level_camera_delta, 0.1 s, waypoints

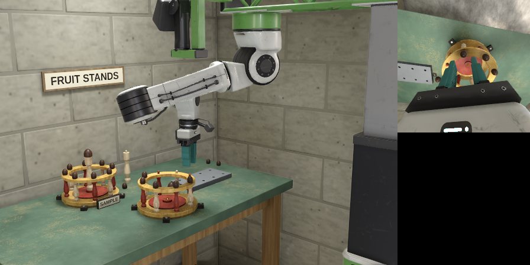R -40 435 1531, 0 100 0, -40 0 -92, 35. Base. Camera 625, 0 21 98, 100 1 0

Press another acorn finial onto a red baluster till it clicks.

R500499500499500500500 B500501500
